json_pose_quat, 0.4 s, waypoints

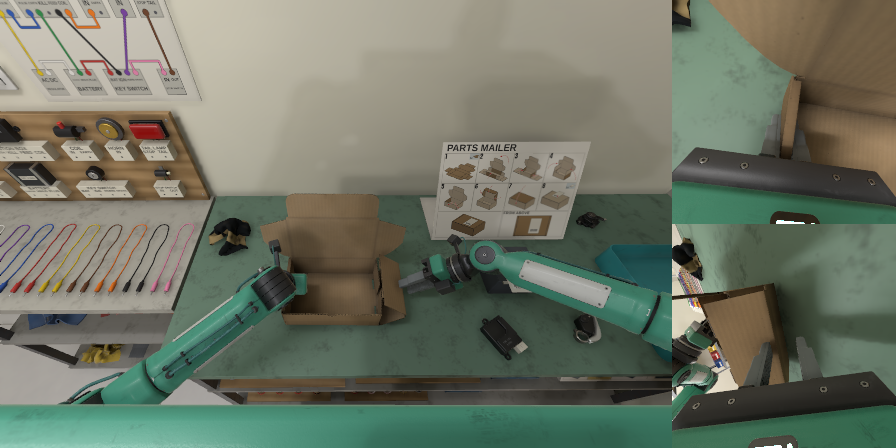R 482 -188 63, 2 74 -67, 0 -67 -74, 32. L 517 125 31, 55 0 -84, -1 -100 0, 9. Base. Head 0 50. Camera 127 -3 739, 64 0 -77, 0 -100 0
{"right": {"position": [0.482, -0.188, 0.063], "rotation": [0.407, -0.913, 0.005, -0.006], "gripper": 0.032}, "left": {"position": [0.517, 0.125, 0.031], "rotation": [0.000, 0.958, -0.005, 0.285], "gripper": 0.009}, "base": [0.000, 0.000, 0.000], "head": [0.001, 0.873]}

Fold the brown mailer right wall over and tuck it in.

{"right": {"position": [0.486, -0.127, 0.084], "rotation": [0.443, -0.896, 0.012, -0.021], "gripper": 0.072}, "left": {"position": [0.518, 0.125, 0.017], "rotation": [0.003, 0.955, -0.002, 0.298], "gripper": 0.000}, "base": [0.000, 0.000, 0.001]}
